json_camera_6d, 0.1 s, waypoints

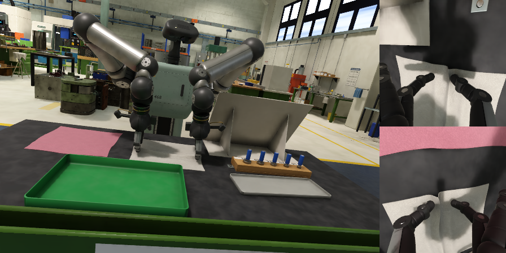R -195 68 909, -15 84 52, 2 -52 85, 32, tips 0 -26 145, 23 103 129, 0 24 146, -23 103 129. L 29 100 930, -7 84 53, 1 53 -85, 31, tips 0 25 145, 23 -102 129, 0 -24 147, -23 -102 130. Base. Camera 1231, 15 -95 -26
{"right": {"position": [-0.195, 0.068, 0.909], "rotation": [-0.988, -0.141, -0.065, 0.019, -0.522, 0.853], "gripper": 0.032, "thumb": [0.000, -0.026, 0.145], "index": [0.023, 0.103, 0.129], "middle": [0.000, 0.024, 0.146], "ring": [-0.023, 0.103, 0.129]}, "left": {"position": [0.029, 0.100, 0.930], "rotation": [0.998, 0.055, 0.044, 0.008, 0.532, -0.847], "gripper": 0.031, "thumb": [0.000, 0.025, 0.145], "index": [0.023, -0.102, 0.129], "middle": [0.000, -0.024, 0.147], "ring": [-0.023, -0.102, 0.130]}, "base": [0.000, 0.000, 0.000]}

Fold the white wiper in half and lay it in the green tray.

{"right": {"position": [-0.196, 0.069, 0.910], "rotation": [-0.987, -0.144, -0.069, 0.016, -0.520, 0.854], "gripper": 0.040, "thumb": [0.000, -0.031, 0.145], "index": [0.023, 0.103, 0.129], "middle": [0.000, 0.029, 0.147], "ring": [-0.023, 0.103, 0.129]}, "left": {"position": [0.029, 0.101, 0.929], "rotation": [0.998, 0.048, 0.043, 0.011, 0.531, -0.847], "gripper": 0.039, "thumb": [0.000, 0.030, 0.145], "index": [0.023, -0.103, 0.129], "middle": [0.000, -0.029, 0.147], "ring": [-0.023, -0.102, 0.130]}, "base": [0.000, 0.000, 0.000]}
